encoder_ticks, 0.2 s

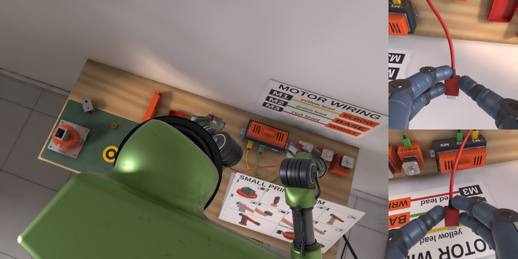R joints -48 -5 118 -41 -99 -63, 430 34 302, 43 33 -84, -38 91 16, 10, tips 0 -17 144, 12 7 146, -12 12 146. L joints -6 -35 138 -51 -93 -60, 327 317 304, 51 21 -84, -35 94 2, 10, tips 0 14 145, 12 -10 146, -12 -16 146. Torso joints 816. Base. Camera 53 148 1285, 21 18 -96, 64 -77 -1
1507,1990,3393,1578,920,1328,10,0,-17,144,12,7,146,-12,12,146,1985,1651,3618,1472,989,1368,10,0,14,145,12,-10,146,-12,-16,146,816,0,0,2048

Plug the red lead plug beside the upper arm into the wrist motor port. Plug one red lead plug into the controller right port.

1507,1991,3392,1578,919,1327,0,0,-7,141,12,0,143,-12,4,143,1986,1651,3618,1472,989,1367,0,0,4,141,12,-1,143,-12,-7,144,816,0,0,2048
